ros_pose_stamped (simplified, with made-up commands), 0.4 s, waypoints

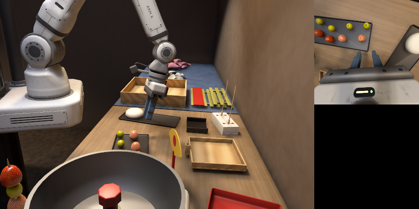R 397 -153 86, -26 -9 -96, 0 100 -9, 32. Camera 222 -904 411, 25 90 -35, 97 -26 3
pose: {position: {x: 0.3969, y: -0.1528, z: 0.0856}, orientation: {x: -0.008, y: -0.990, z: 0.044, w: 0.132}}
gripper: {position: 0.0323}

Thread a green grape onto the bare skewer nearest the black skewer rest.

pose: {position: {x: 0.3185, y: -0.1500, z: 0.0511}, orientation: {x: 0.004, y: -0.954, z: 0.003, w: 0.298}}
